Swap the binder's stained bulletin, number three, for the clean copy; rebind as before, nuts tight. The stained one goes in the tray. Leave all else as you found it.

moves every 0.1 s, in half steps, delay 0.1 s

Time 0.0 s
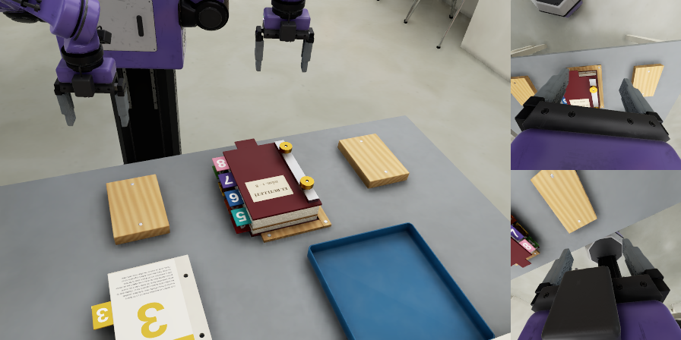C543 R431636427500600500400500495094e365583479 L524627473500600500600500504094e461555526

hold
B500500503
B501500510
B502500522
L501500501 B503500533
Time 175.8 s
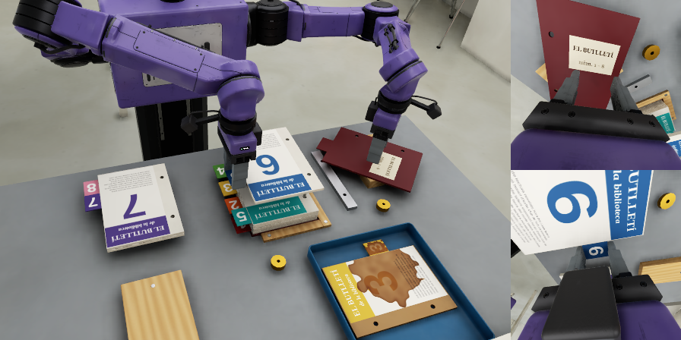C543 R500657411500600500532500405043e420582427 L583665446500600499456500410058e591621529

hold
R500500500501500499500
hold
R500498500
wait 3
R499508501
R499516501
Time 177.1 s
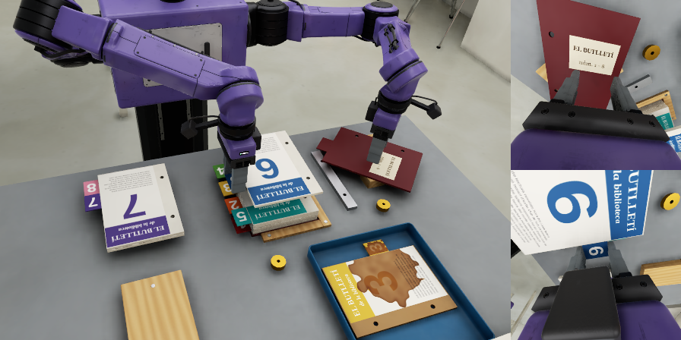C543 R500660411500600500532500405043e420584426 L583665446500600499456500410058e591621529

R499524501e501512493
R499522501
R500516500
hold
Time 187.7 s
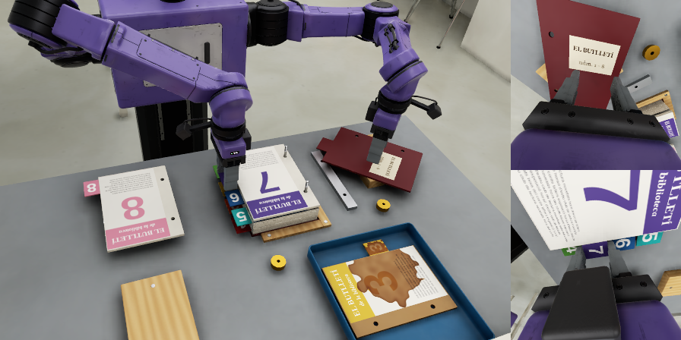C543 R496670423500600500532500405043e418582427 L583665446500600499456500410058e591621529

hold
hold
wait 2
R496478501e490496499
R489458500
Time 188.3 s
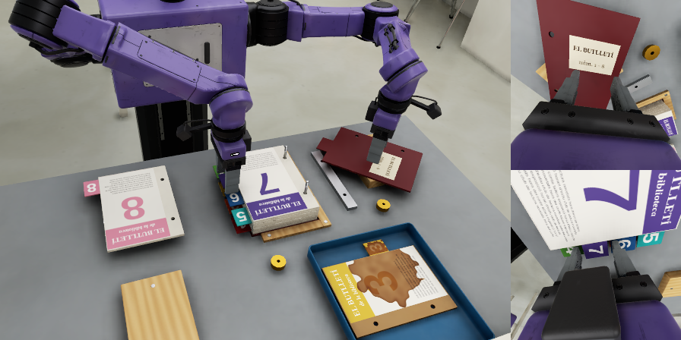C543 R496670423500600500532500405058e419582427 L583665446500600499456500410058e591621529

R463452498
R432460493
R397474489
R371484487e373488502
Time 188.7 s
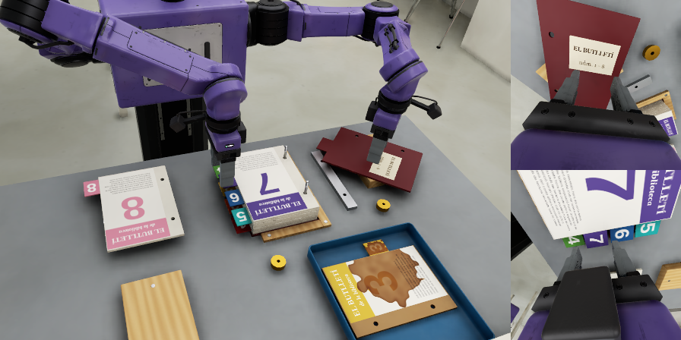C543 R492664423500600500532500405058e413579427 L584665446500600499456500410058e591621529

R355490486e357498507
R348492485e348508514
R346494485e346514524
R344494486e342526534
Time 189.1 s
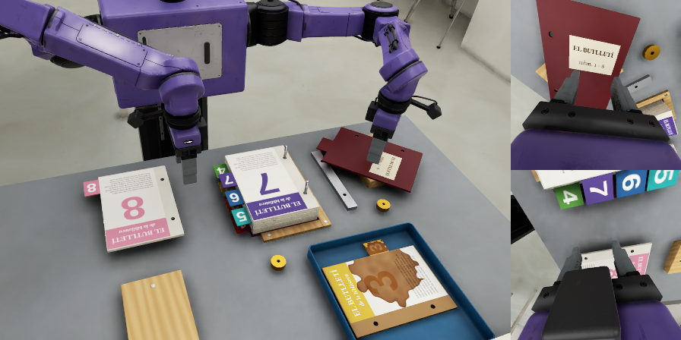C543 R471662421501600500532499405058e392578429 L583665446500600499456500410058e591621529

R344494486e342538543
R344494486e344554553
R348494487e350568561
R357496490e363582565
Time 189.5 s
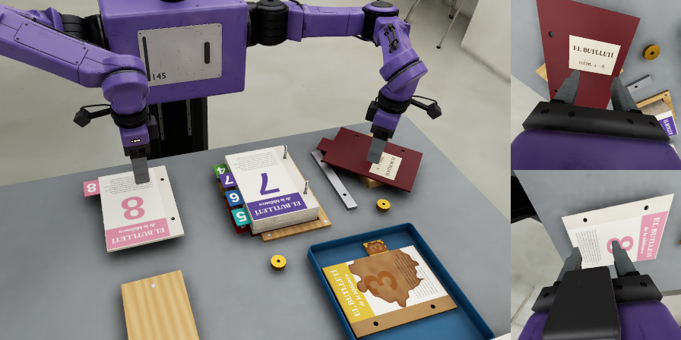C543 R447661418501600500532499405058e367583435 L583665446500600499456499410058e591621529

R378508491e385594556
R401520493e412602543
R433532494e444586524
R462538496
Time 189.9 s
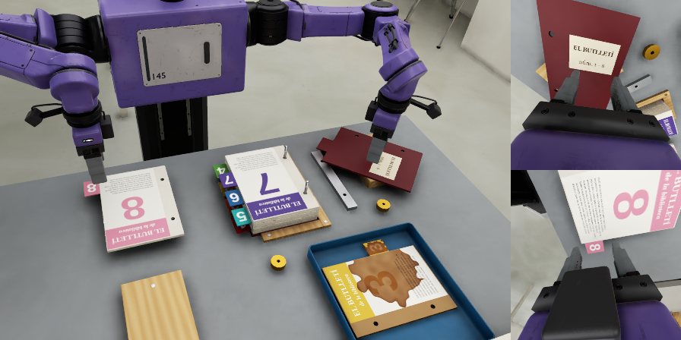C543 R427661417501600500532499405058e348597444 L583665446500600499456500410058e591621529

R483532497
hold
hold
hold
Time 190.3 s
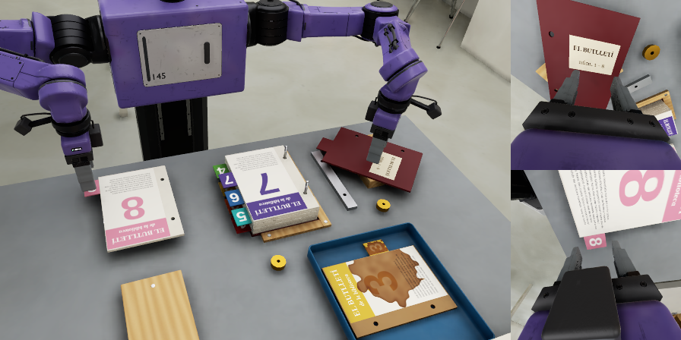C543 R422666417500600500532500405058e344604446 L583665446500600499456500410058e591621529

hold
hold
hold
R500512500
R500524500
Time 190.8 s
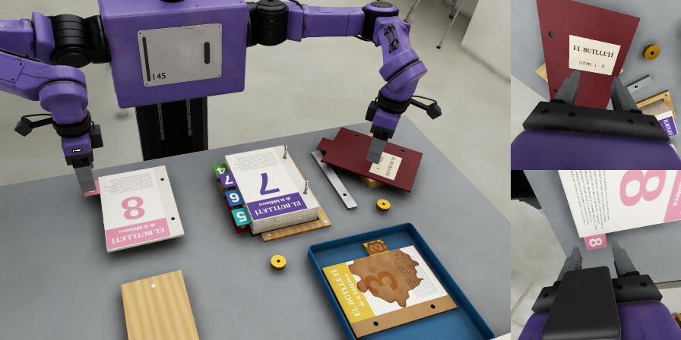C543 R422666417500600500532500405058e344604446 L583665446500600499456500410058e591621529

R500536500
R499538501
R500534500
R500526500
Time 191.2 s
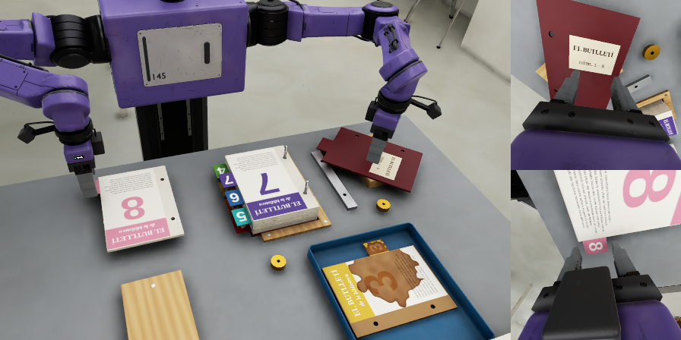C543 R422671417500600500532500405058e344605445 L583665446500600499456500410058e591621529

R500518500
hold
hold
hold
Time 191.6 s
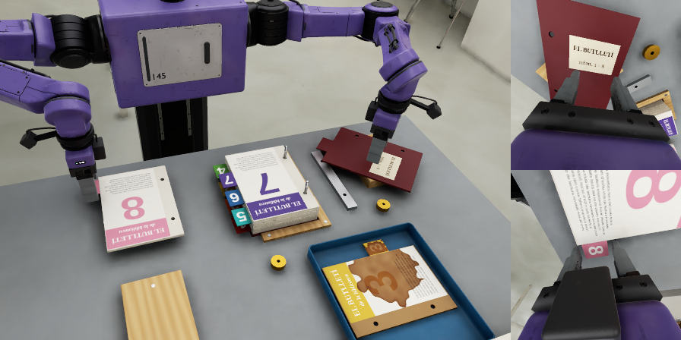C543 R422674417500600500532500405058e344606444 L583665446500600499456500410058e591621529

hold
R500500500500500500460
R500500500500500500460
R500500500500500500460
R500500500500500500490
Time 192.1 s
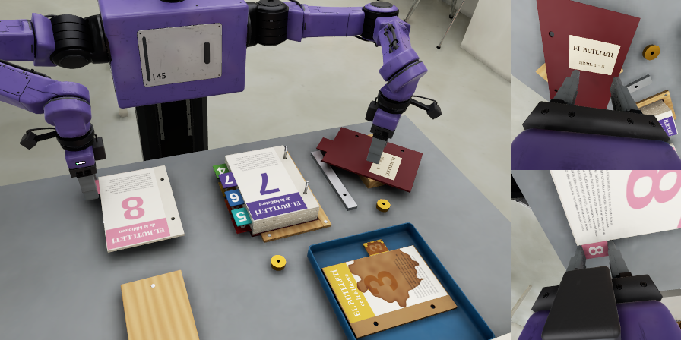C543 R422674417500600500532500405043e344606444 L583665446500600499456500410058e591621529

R504488501500500500490
R509466503500500500490
R527450507
R553446515
R585448524
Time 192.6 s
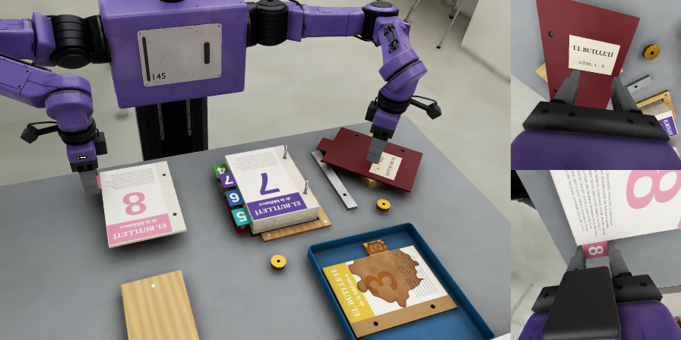C543 R424670417500600500532500405043e345603444 L583665446500600500456500410058e591621529

R614456532e601404453
R632460536e621408450
R642462540e633418454
R645462542e638426463
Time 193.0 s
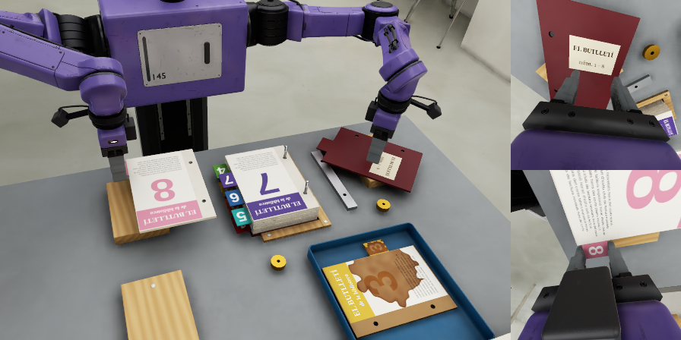C543 R441663421499600500532500405043e359589437 L583665446500600500456500410058e591621529

R647462544e642438473
R647462544e641448483
R647462544e640458490
R644462544e636468500
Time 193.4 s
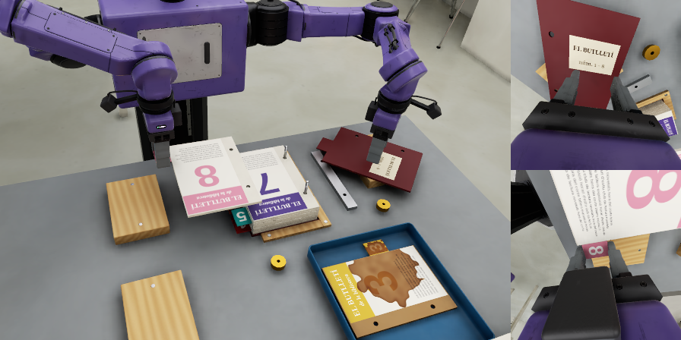C543 R463657427499600500532500405043e381578432 L583665446500600500456500410058e591621529

R639464543e630476506
R625474537
R607490530
R578510523
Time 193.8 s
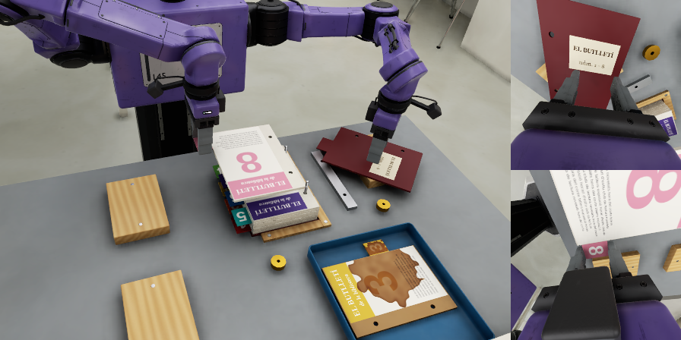C543 R484652433499600500532500405043e402573432 L584665446500600499456500410058e591621529

R548526513
R524530507
R508522500
hold
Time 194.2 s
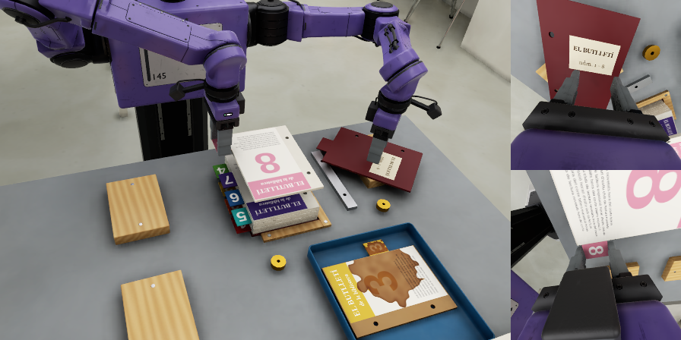C543 R492656435499600500532500405043e412574432 L584665446500600499456500410058e591621529

hold
hold
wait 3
R500508500
R500516500
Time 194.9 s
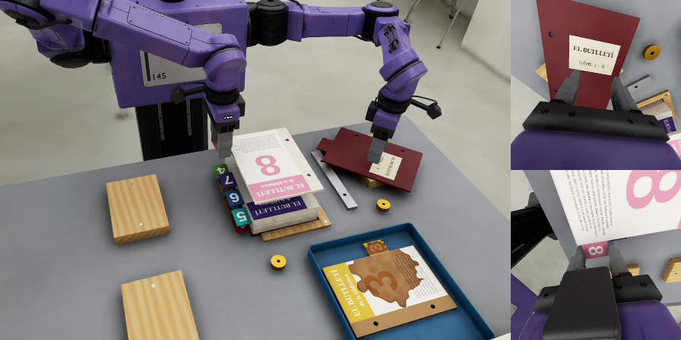C543 R492657435500600500532500405043e413574432 L583665446500600499456500410058e591621529

R499524501
R500526500
R500526500
R500524500e503514489
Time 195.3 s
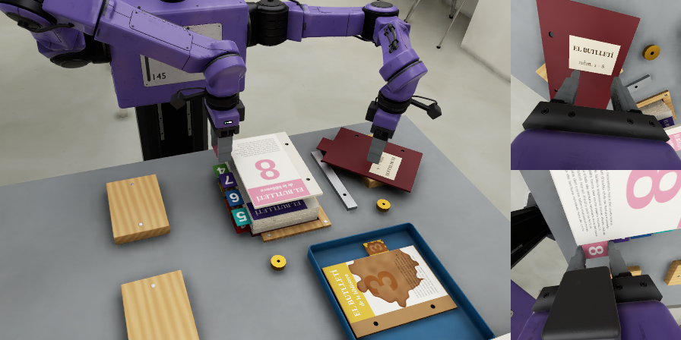C543 R492660435500600500532500405043e414575431 L583665446500600499456500410058e591621529

R500524500e503514489
R499522501500500497500
R499516499
hold
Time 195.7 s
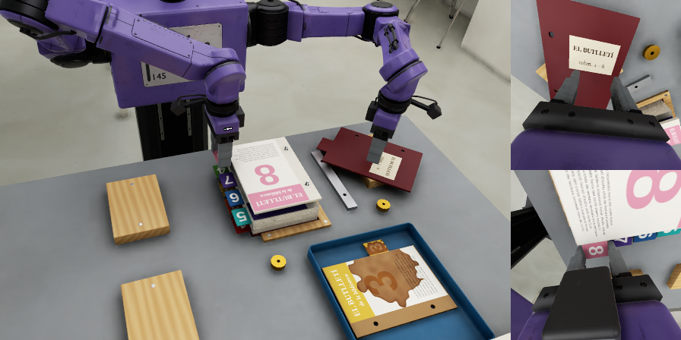C543 R492664435500600500532500405043e414577430 L583665446500600499456500410058e591621529

R500502500
hold
hold
R500508500 L480496512
R500516500 L457494525500500500503
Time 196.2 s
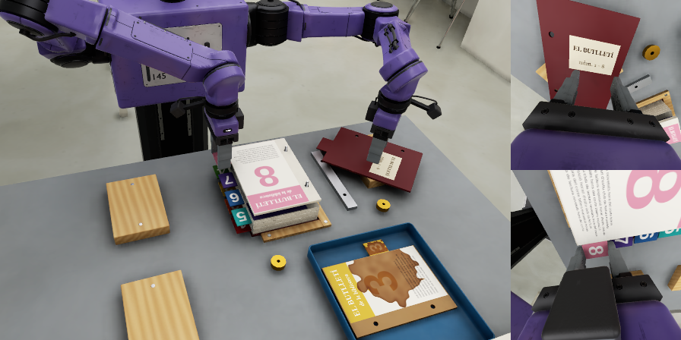C543 R492665435500600500532500405043e414578429 L583665446500600499456500410058e591621529

R500522500 L424488544
R499520501 L402486558500500500505
L390484566
R500506500500500500515 L390486566
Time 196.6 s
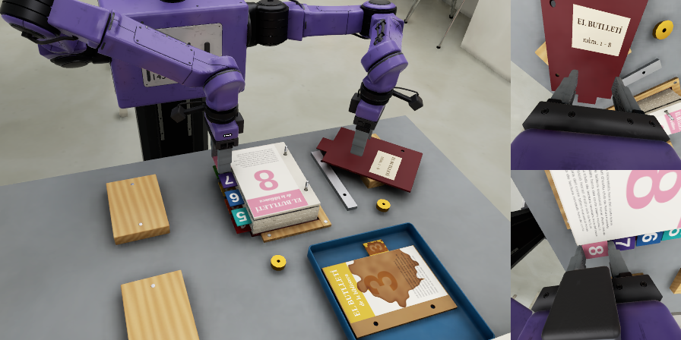C543 R492668435500600500532500405043e415578429 L573663453500600499456499410063e591621533

L402498558
L422514547
L448528531
L472534518
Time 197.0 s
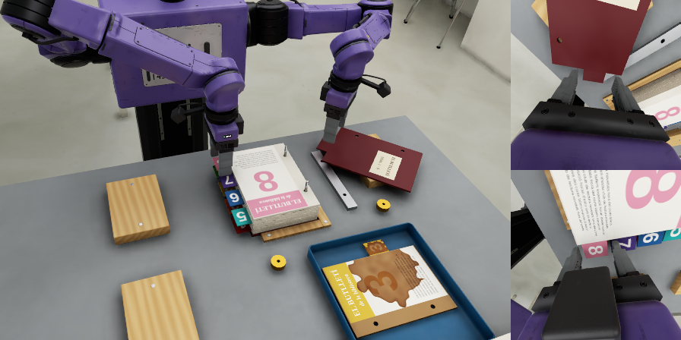C543 R492669435500600500532500405058e416579429 L558663461501600499456499410063e590621538

L487528507
hold
hold
hold
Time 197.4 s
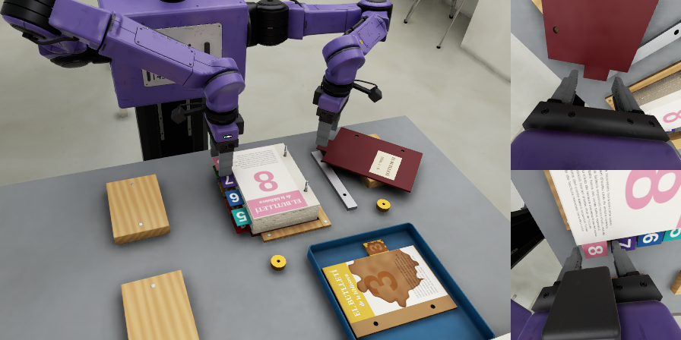C543 R492669435500600500532500405058e416579429 L556667463500600499456499410063e590622539

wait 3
R499478499 L500512500
R493458493 L499526501
R478448476 L499536501
R461450457 L499538501
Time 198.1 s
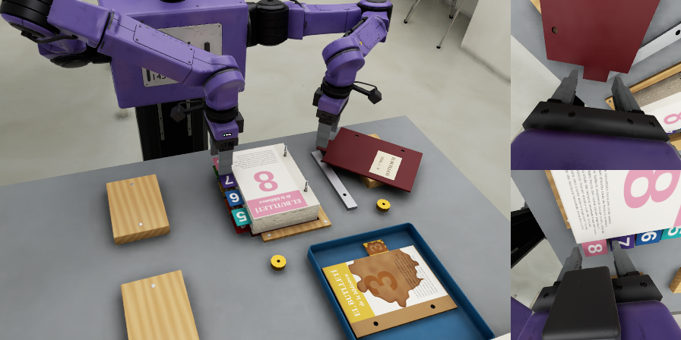C543 R492666434500600500532500405058e415578429 L556669463500600499456499410063e590622539

R439458430e423500490 L497532500
R423466410e409510485 L499526499
R410470397e402516486 L499518499
R406474393e404518491 L500510500500500500460
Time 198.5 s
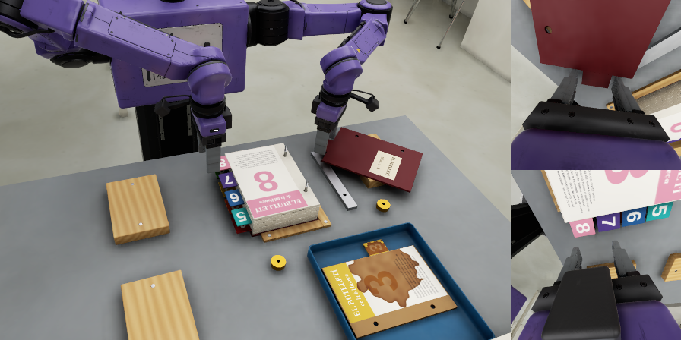C543 R484659426500600500532500405058e404577429 L556674463500600499456499410063e590623540

R406474393e409520493 L500504500500500500460
R409476396e418522496 L499500501500500500460
R419484405e432522498 L500500500500500500490
R431496419e446522498 L500500500500500500490
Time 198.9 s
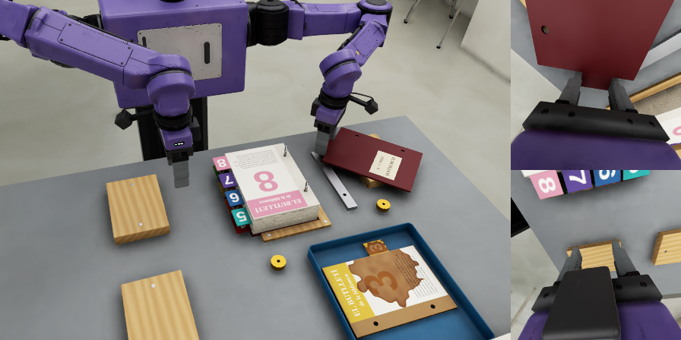C543 R470655410501600500532500405058e390580427 L556675463500600499456500410049e590623540

R451510444e466520495 L500500500500500500490
R470522465 L500496500
R486522483 L497478500
L493458499500504500500
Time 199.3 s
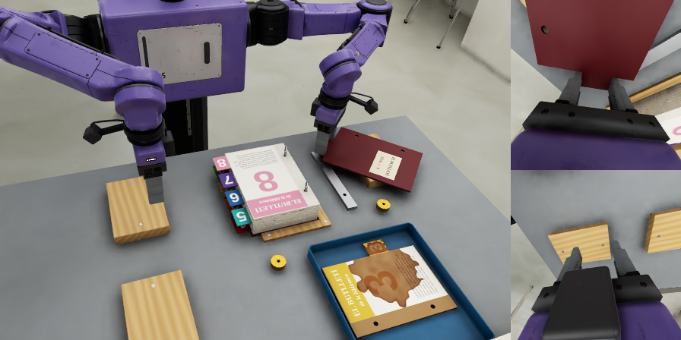C543 R460655399500600500532500405058e383583427 L556675463500600499456500410049e590623540

L473436493500514500500
L446424487501526499500
L416428480501538499500e513482418
L393438475501548499500
